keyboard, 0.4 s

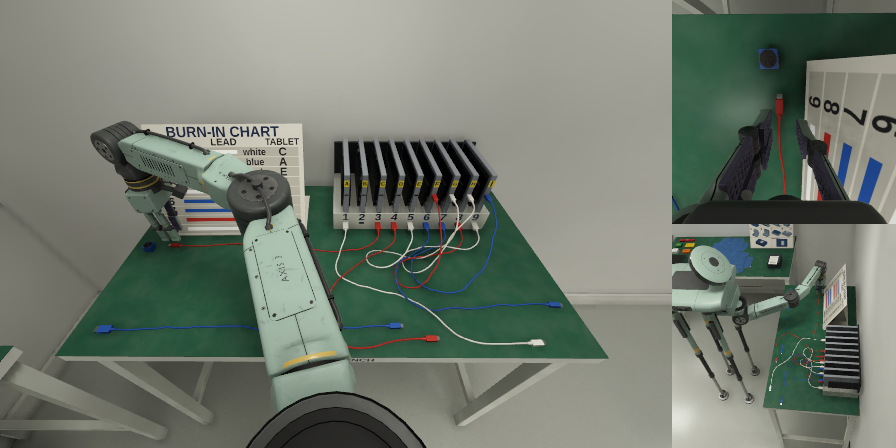R -432 495 500, 1 100 0, 1 0 100, 29. Base. Head 0 43. Camera 1353, 0 69 73, 100 0 0

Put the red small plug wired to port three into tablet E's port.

> f7
